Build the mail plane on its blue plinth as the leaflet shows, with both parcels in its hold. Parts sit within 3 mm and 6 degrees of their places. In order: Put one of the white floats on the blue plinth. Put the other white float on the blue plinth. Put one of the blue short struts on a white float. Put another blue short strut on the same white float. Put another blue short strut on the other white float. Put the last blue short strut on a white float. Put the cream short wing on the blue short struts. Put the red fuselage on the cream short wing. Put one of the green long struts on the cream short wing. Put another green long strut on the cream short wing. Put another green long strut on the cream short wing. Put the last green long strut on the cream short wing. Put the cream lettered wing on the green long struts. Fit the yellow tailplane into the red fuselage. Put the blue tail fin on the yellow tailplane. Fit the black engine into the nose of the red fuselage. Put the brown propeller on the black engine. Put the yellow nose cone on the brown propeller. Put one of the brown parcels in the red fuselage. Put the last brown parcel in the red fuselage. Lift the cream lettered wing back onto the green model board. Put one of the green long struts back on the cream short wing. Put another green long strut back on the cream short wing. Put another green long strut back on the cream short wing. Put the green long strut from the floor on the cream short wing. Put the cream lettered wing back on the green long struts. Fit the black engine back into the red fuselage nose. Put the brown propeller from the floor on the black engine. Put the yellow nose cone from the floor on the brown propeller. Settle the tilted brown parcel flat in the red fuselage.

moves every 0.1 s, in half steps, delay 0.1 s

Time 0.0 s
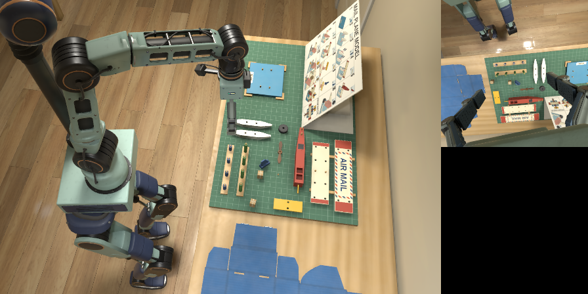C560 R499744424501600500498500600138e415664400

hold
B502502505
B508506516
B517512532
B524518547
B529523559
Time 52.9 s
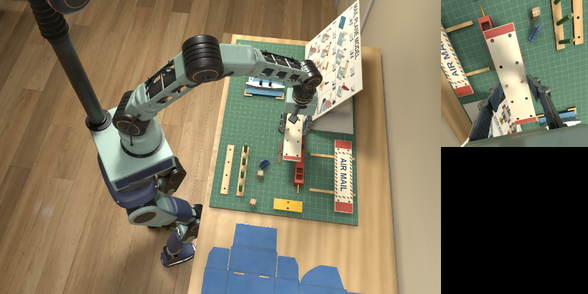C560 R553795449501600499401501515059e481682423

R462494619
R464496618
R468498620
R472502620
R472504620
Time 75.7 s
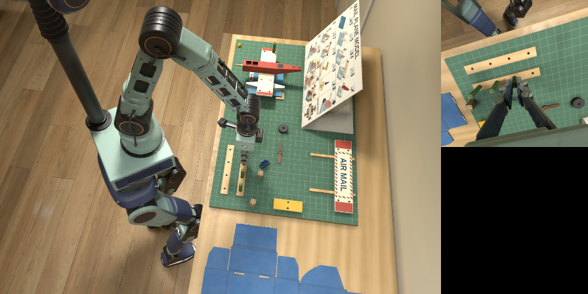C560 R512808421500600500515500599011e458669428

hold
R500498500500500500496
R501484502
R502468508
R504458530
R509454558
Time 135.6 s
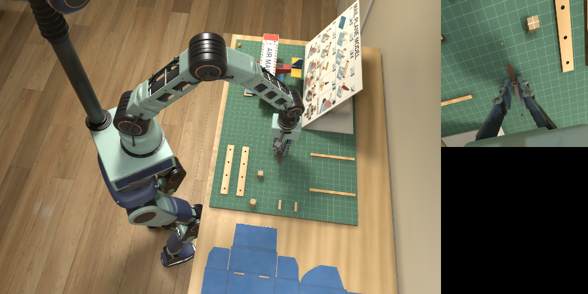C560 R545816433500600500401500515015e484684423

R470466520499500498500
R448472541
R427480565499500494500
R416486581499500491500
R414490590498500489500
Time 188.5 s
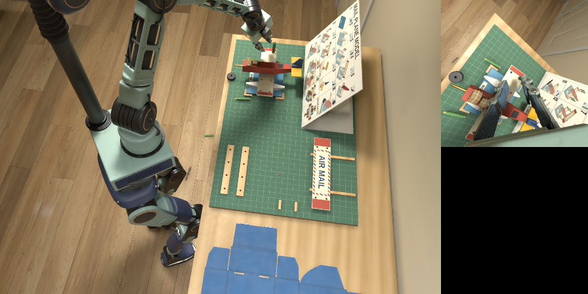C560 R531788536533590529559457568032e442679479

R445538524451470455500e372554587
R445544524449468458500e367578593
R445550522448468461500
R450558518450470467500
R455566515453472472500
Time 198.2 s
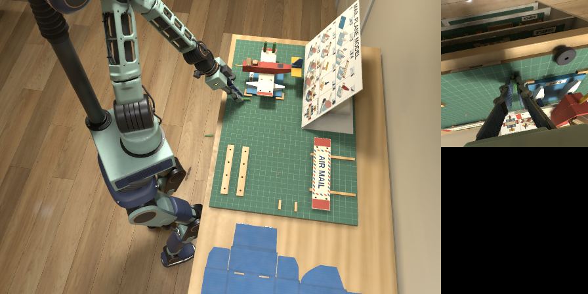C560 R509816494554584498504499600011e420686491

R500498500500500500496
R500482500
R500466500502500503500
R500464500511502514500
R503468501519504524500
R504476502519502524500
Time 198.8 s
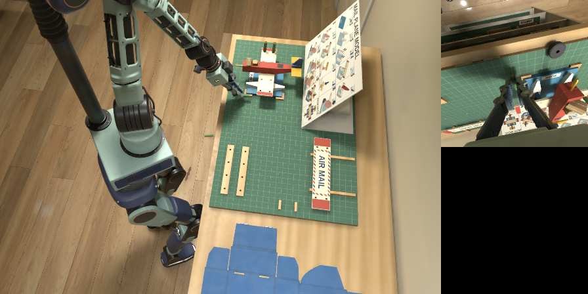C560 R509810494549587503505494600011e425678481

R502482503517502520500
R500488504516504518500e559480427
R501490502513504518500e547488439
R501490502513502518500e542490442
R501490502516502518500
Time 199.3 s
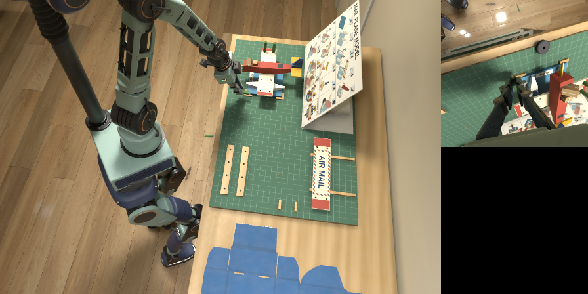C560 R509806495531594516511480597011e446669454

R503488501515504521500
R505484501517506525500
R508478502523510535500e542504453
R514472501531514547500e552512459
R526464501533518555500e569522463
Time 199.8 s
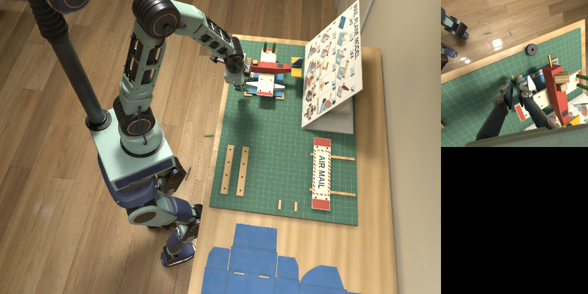C560 R511800495505594533527467590011e458669441

R535460495533520557500
R543460490529522560500
R554462486523524561500
R564470482517526562500
R573476477513526564500
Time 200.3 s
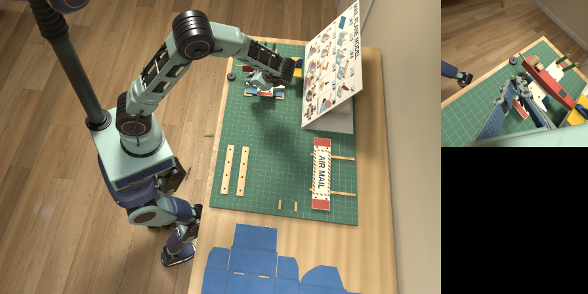C560 R522790493470577556559469574011e476678435

R578490474508524563500
R578510474503522555500
R559526481498516536500
R533538489497508518500
R511534495497502507500
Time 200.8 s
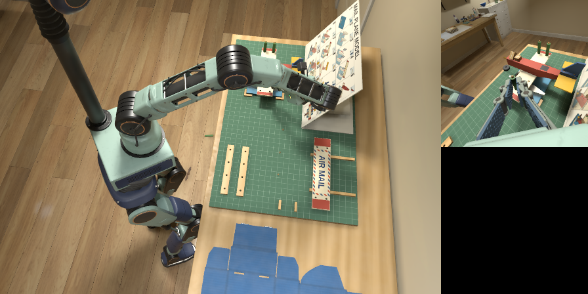C560 R541789488451555567580498560011e501702431

hold
hold
hold
hold
R499504498
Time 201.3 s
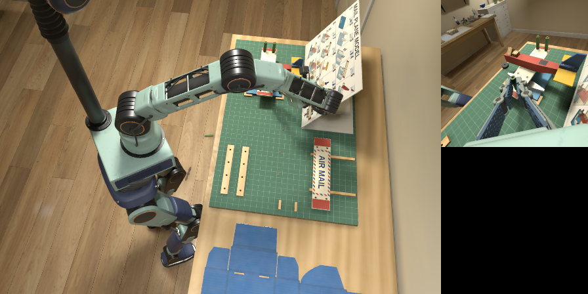C560 R541793488450555567580499560011e504706431

R499506498
R499508498
R499510498
R499512498
R500512500
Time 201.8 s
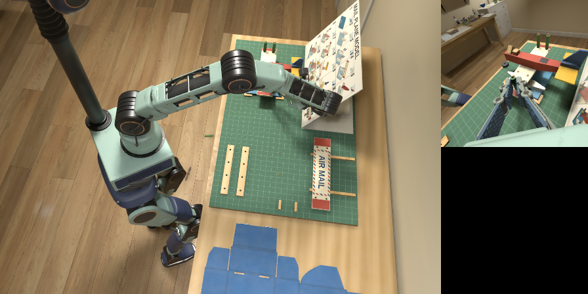C560 R541795487450555567580500560011e504708431

R498508501
R498504501
hold
hold
R500502500500500500513
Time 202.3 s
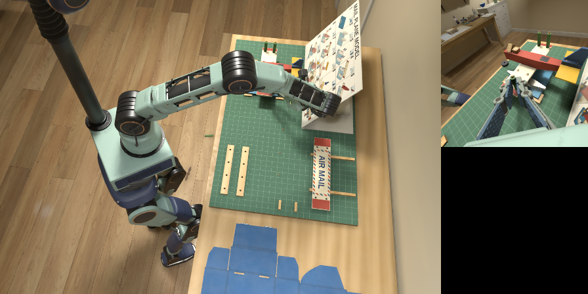C560 R541796487450555567580500560011e504708431

hold
hold
hold
R502498499
R510490489
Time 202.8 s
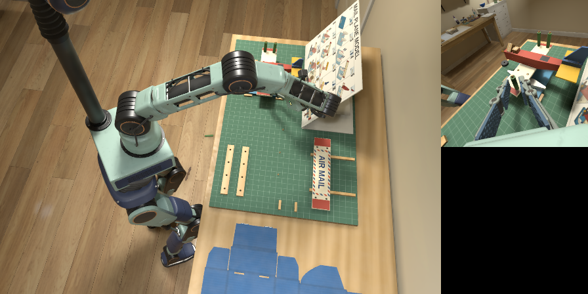C560 R541796487450555567580500560024e504708431

R515482479498500497508
R510480478491498482500
R500480484485496464500
R492482486479492450500
R490484487474490441500
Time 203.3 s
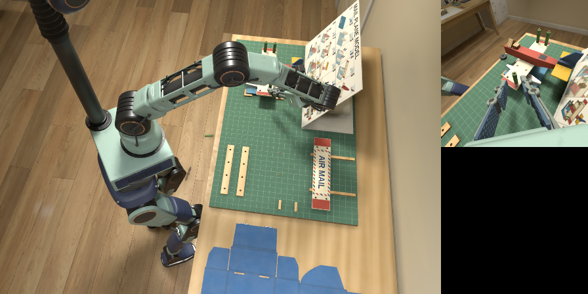C560 R543792483461569561578489562032e499700431

R488486488470486439500
R484484486470480439500
R483482484469476442500
R483482484467474443500
R482482483468470447500
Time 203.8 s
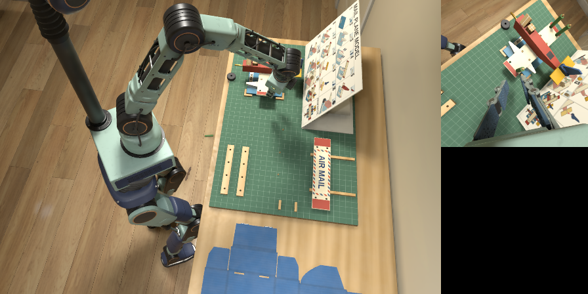C560 R539787479501594535552470580032e470675437

R481482481465468451500
R480480479463466455500
R478478479462464457500
R480482479466466467500
R481486481470470474500
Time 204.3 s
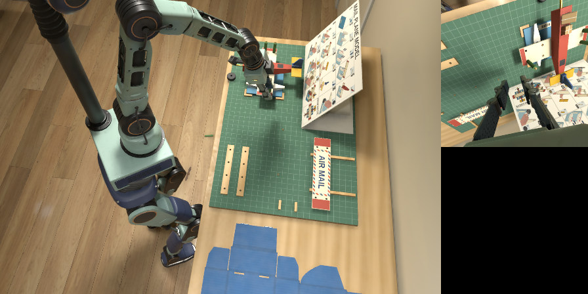C560 R532781473538592508508488599032e442665438

R484490482478480483500
R485494483485488490500
R492498491491494496500
hold
R500500500
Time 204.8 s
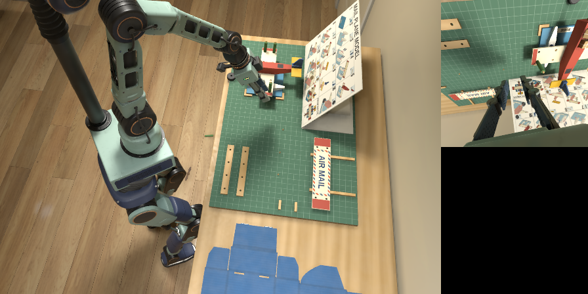C560 R529780470546589502496500600032e436664436

hold
hold
B498502500
B494506500
B490511500
B486516500
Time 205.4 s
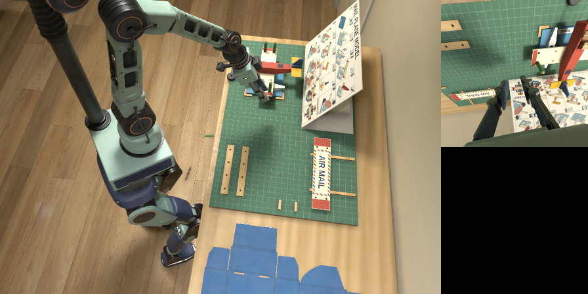C560 R528780470546589501497500600032e435664436

B482520500
B478523499
B475526499
B472530499
B470532500
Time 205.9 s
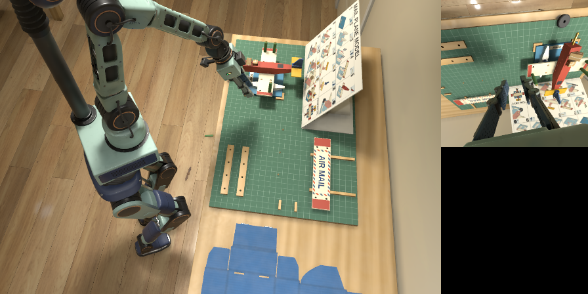C560 R514780476546589501497500600032e421664442

B468534500
B466536500
B466536499
B466536499
B465537499
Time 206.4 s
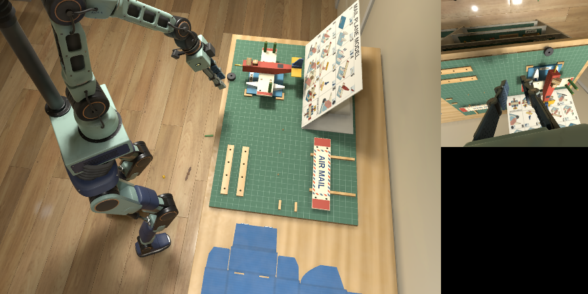C560 R489780485546589501497500600032e396664451

B466536500
B467535500
B469534499
B471532499
B474528500
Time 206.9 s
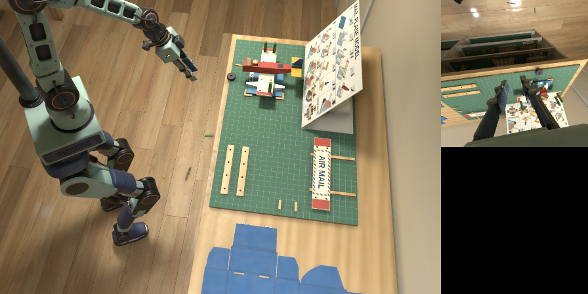C560 R464780494546589501497500600032e371664461

B476525500
B479522499
B483518499
B487514500
B491509500
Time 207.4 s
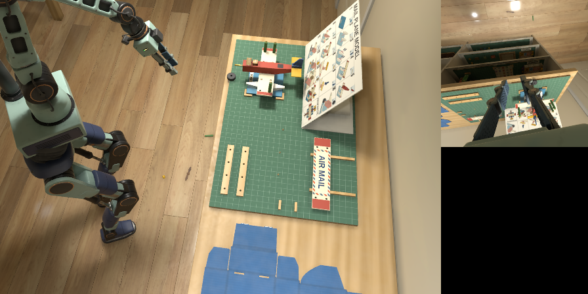C560 R447780501546589501498500600032e354664467

B496504500
B499502500
B502504500
B504508500
B506513500
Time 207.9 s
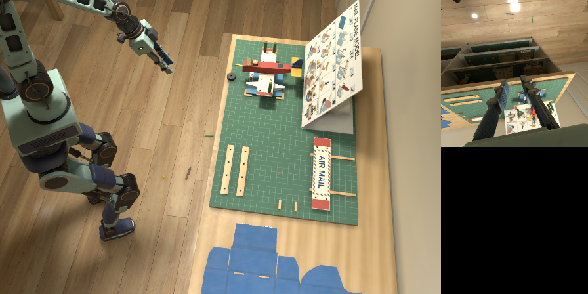C560 R444780502546589501497500600032e351664469

R500500500 B507517500
B508521500
B510524500
B512527500
B513530499
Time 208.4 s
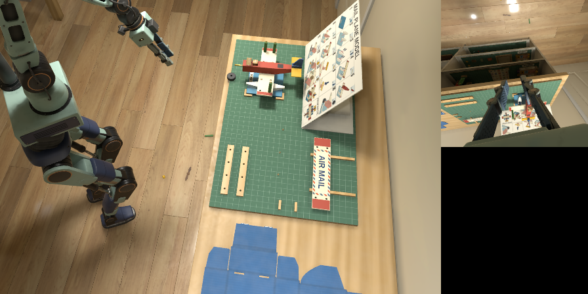C560 R443780513546589501497500600032e350664480

B514532499
B515534500
B516536500
B516536500
B516537499
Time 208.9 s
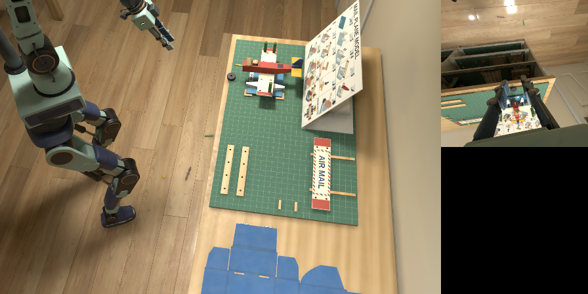C560 R443780533546589501498500600032e350664500

B516537499
B516537500
B515536500
B514534500
B514532499
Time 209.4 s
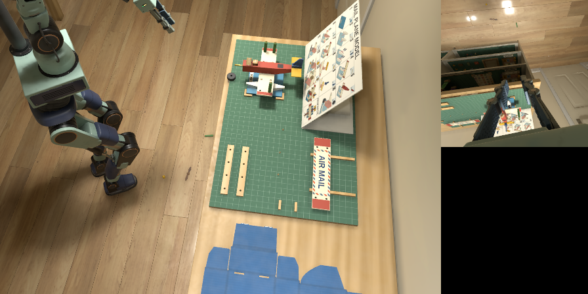C560 R442780557546589501498500600032e349664526

B514530499
B512528500
B510524500
B509521500
B508517500
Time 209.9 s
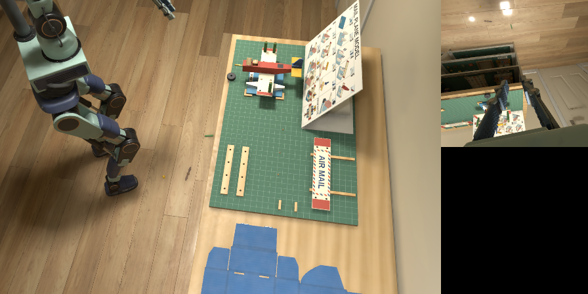C560 R442780572546589501498500600032e348664539

B506513500
B504509500
hold
hold
hold
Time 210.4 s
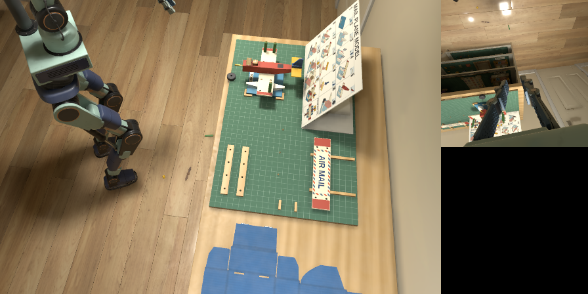C560 R441780579546589501498500600032e348664546

R500502500
R500506500e500506500
R500514500e500514500
R500520500e500522500
R500526500e499528498
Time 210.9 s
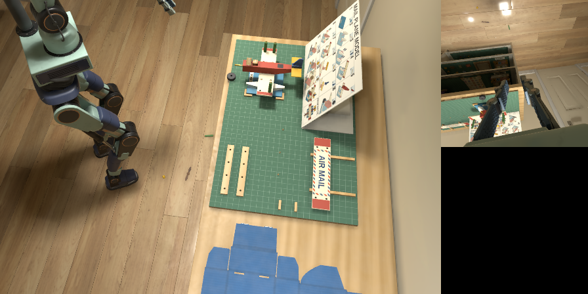C560 R442781579546589501498500600032e348665546

R500534500e499536498
R500538500e500540500
R500546500e502542503
R500552500e506542506
R498548501e504540502
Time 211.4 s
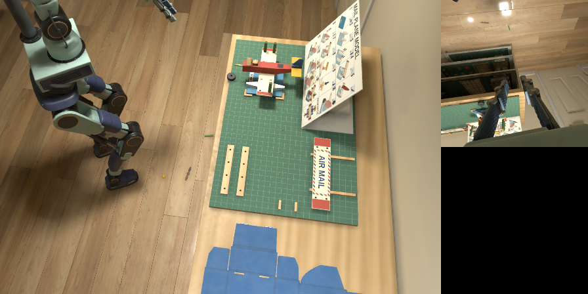C560 R442792579546589501498500600032e349675546

R500542500e503540501
R500538500e500540500
R500540500e500540500
R500536500e499538498
R500538500e500540500
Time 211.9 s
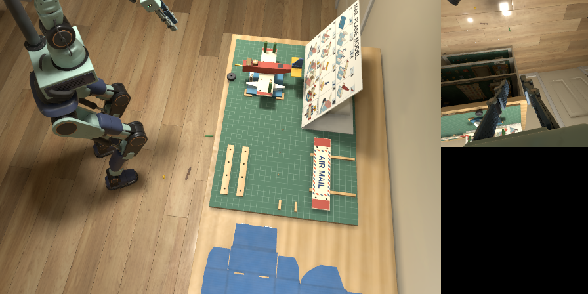C560 R441805579546589501498500600032e349688547

R500536500e499540498
R500540500e500540500
R500540500e500540500
R499540503e500540500
R500536500e499540498
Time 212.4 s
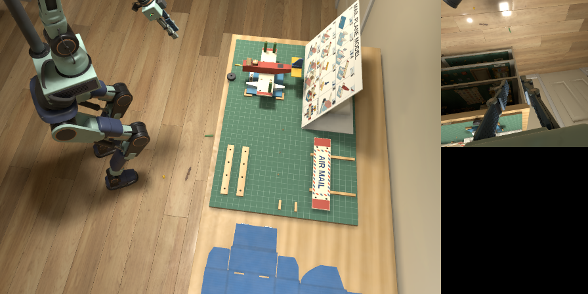C560 R441816579546589501498500600032e349699547

R502540499e500540500
R500542500e501542502
R498540501e500540500
R499538498e499538498
R502538499e500538500
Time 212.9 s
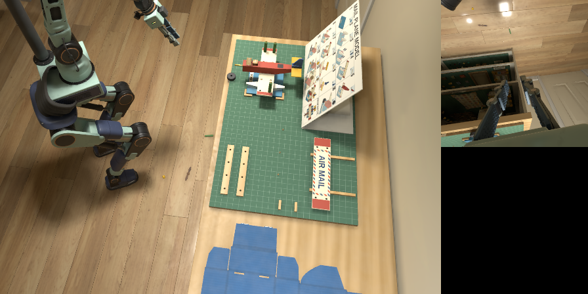C560 R441827579546589501498500600032e349710547

R500542500e501540502
R500540500e500540500
R500538500e499540498
R500540500e500542500
R500540500e500542500
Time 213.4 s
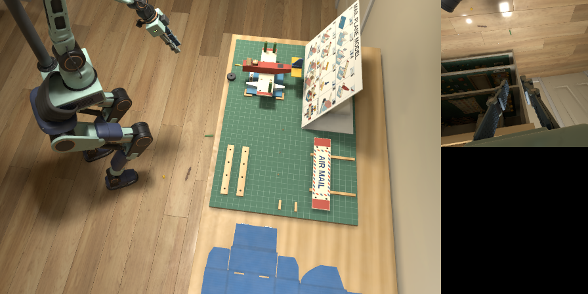C560 R442838579546589501498500600032e349721547

R500540500e500540500
R500540500e500538500
R500542500e501540502
R500540500e500540500
R500538500e499540498
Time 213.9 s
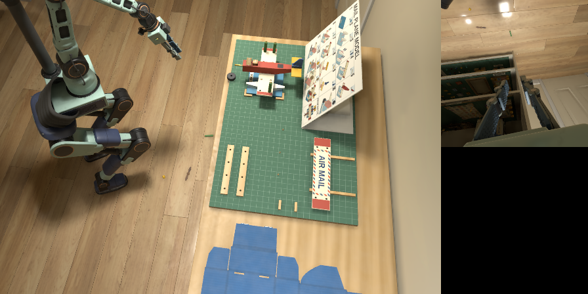C560 R442849579546589501498500600032e350733547

R500538500e499540498
R500542500e500542500
R500542500e500542500
R500540500e498540501
R500540500e500540500
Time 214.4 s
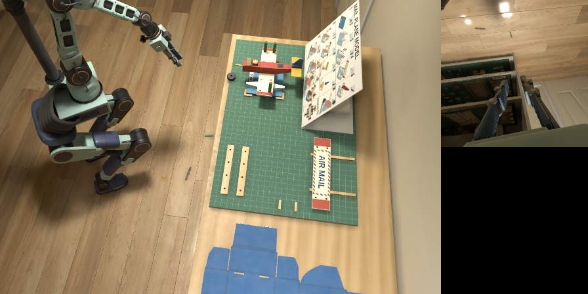C560 R442860579546589501498500600032e349744547

R498538501e499540498
R500532500e495538496
R500526500e492536495
R500518500e495526499
R500512500e498514501
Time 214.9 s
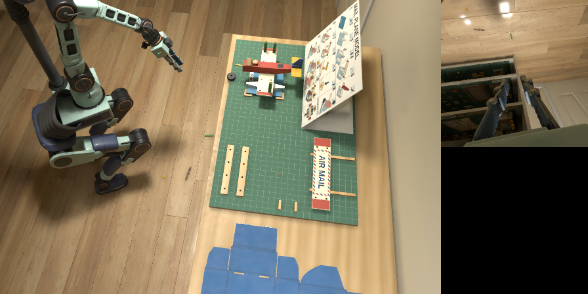C560 R442869579546589501498500600032e348752546

hold
hold
hold
R503526501
R508550502
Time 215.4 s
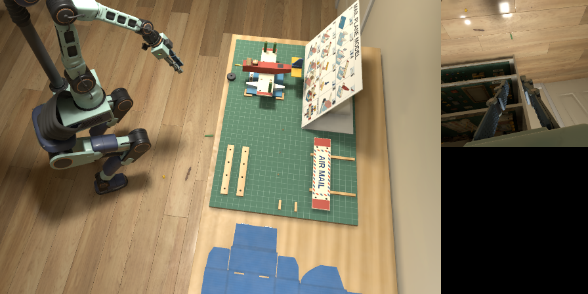C560 R442871579546589501498500600032e350754547

R511568503499500503500
R511578503
R514590503501498502500
R515598505501498502500
R516610504
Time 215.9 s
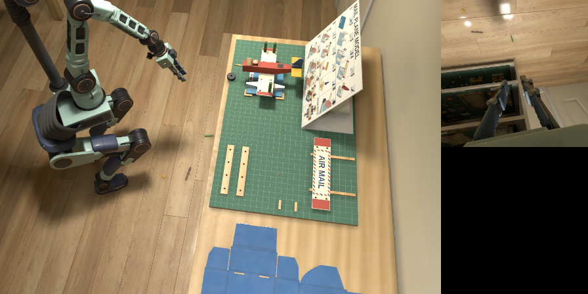C560 R445892580544590501497500600032e367761562

R518614506501500502500
R519620505499500503500e553598641
R521626504499498503500e551618635
R522630505
R524632504500500500500
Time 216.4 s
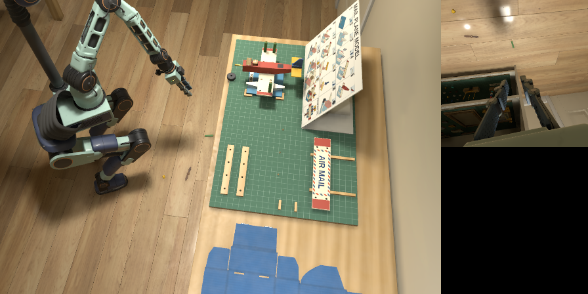C560 R449922581541591501496500600032e380781591

R524636504501500502500
R522638505501498502500e548640548
R522634505501498502500e538638535
R521634508e532636522
R520630506501500502500e530628507
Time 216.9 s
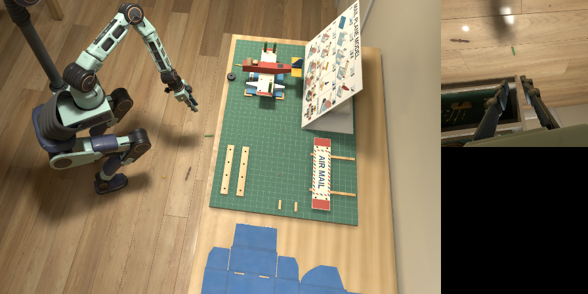C560 R456963582539592502495500600032e395826608

R522630505501500502500e527622495
R520624506501498502500
R519620505501498502500
R518608506501500502500e517600471
R518600506501500502500e513592467
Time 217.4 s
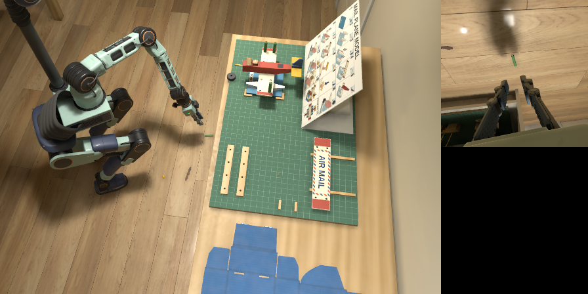C560 R461994584537593502494500600032e402851604

R516590507
R514584503501500502500
R512570504
R512556504
R507530503
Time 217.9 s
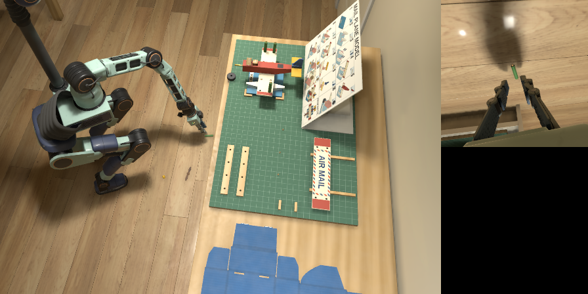C560 R465999585534594502494500600032e406873592

hold
hold
hold
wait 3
R501500502
hold
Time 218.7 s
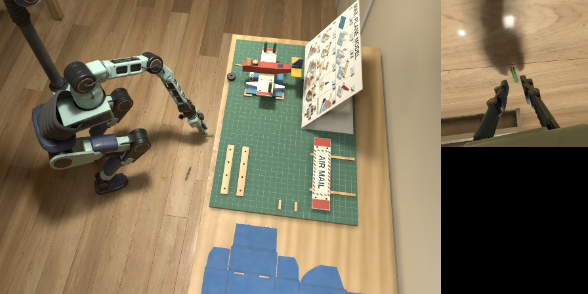C560 R466999585535594503494500600032e406877590

hold
hold
R500504500
R501508502
R503510501
R504510500
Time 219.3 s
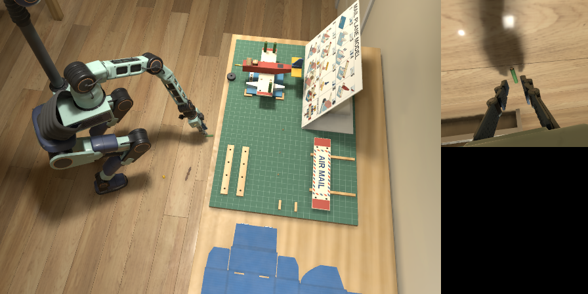C560 R466999586535594503494499600032e406878589

R503512498
R503510501500498500500
R503510501
R503510501
R502512499
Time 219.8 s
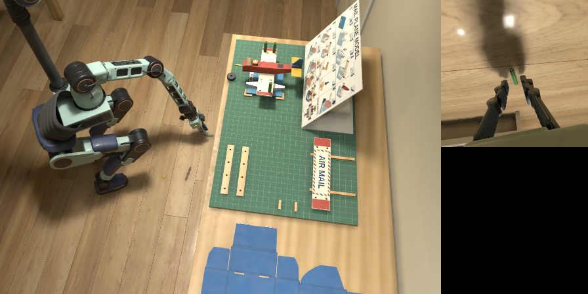C560 R467999585535594503493500600032e407880586

R504512500
R504510500
R504510502
R503512501
R503512501
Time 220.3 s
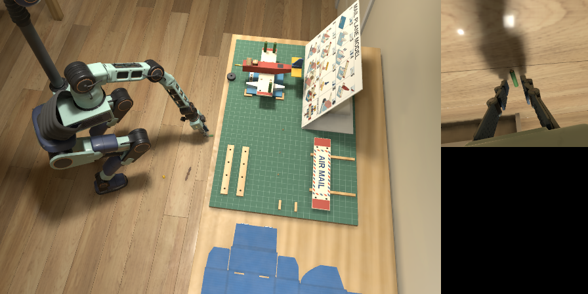C560 R468999585535594503493500600032e407883582

R503510501
R504510500
R502512499
R503512501
R505510501
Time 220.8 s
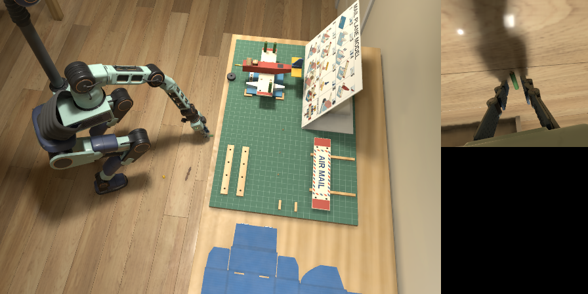C560 R469999585535594502493500600032e408888577

R503510501
R503510501
hold
hold
hold
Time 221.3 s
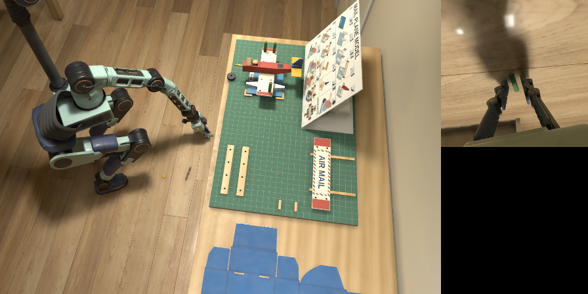C560 R470999586535594503493500600032e408890574

R500500500500498500477
hold
hold
hold
hold
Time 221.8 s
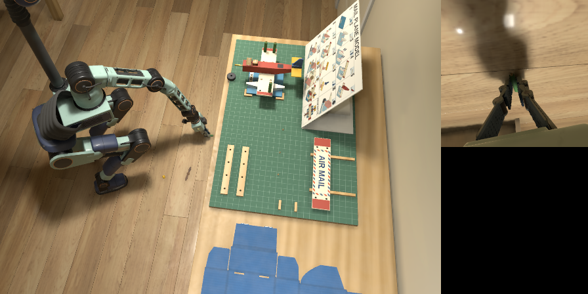C560 R470999586535594503492500600011e408890574

R500500500500500500496
hold
hold
R500494500
R500480500
